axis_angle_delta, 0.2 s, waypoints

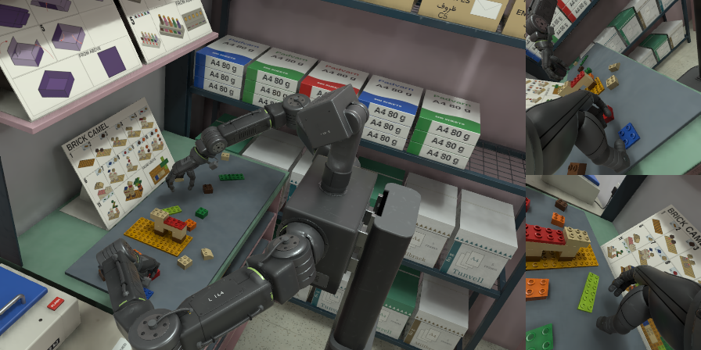R 558 -177 100, 0 0 -100, 81 58 0, 43, tips 13 12 105, 20 67 106, 6 67 105, -8 34 55, -18 33 50. L 441 198 56, 0 0 -100, 1 100 0, 26, tips 13 -13 91, 13 -66 91, 5 -36 62, -9 -34 55, -17 -33 50. Base. Camera -49 920 1024, 24 -80 -56, -92 -38 14

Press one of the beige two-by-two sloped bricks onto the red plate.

right position: 1.4 -2.0 -0.3; rotation: 0.00 -0.02 -1.00 12.0; gripper: 4.4; thumb: 0.0 -0.1 0.0; index: 0.0 0.0 0.0; middle: 0.0 0.0 0.0; ring: 0.0 0.0 0.0; little: 0.0 0.0 0.0
left position: 0.0 0.0 0.0; gripper: 2.6; thumb: 0.0 0.0 0.0; index: 0.0 0.0 0.0; middle: 0.0 0.0 -0.1; ring: 0.0 0.1 0.0; little: 0.0 0.0 0.0
base: 0.0 0.0 0.0
